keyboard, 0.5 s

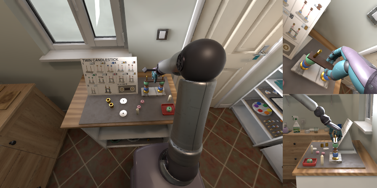R 101 586 602, 0 100 0, -8 0 100, 21, tips 15 28 124, 23 64 125, 6 64 125, -10 43 56, -22 42 51. Base. Head -4 52. Camera 753, 0 78 62, 100 0 0

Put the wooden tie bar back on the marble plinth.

> a1 r61 s3 z18 thumb -1 -27 5 index 1 18 2 middle 1 20 3 ring 0 1 3 little 0 -2 2
